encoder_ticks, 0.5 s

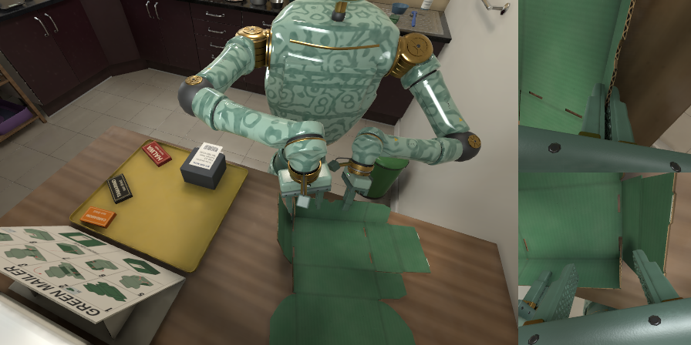R joints 101 24 -87 89 123 -102 86, 538 -65 175, 5 15 -99, 17 -98 -14, 60. L joints 65 35 -79 125 71 -108 27, 449 88 50, 44 -12 -89, -90 0 -44, 3. Torso joints 280. Base. Camera 876 -161 702, -64 -4 -77, -8 100 2
3194,2325,1056,3059,3451,892,3029,60,2793,2442,1151,3473,2853,821,2357,3,280,0,0,2048

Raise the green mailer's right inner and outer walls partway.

3136,2395,1081,3313,3289,841,2659,60,2796,2438,1150,3469,2861,815,2360,5,280,0,0,2048
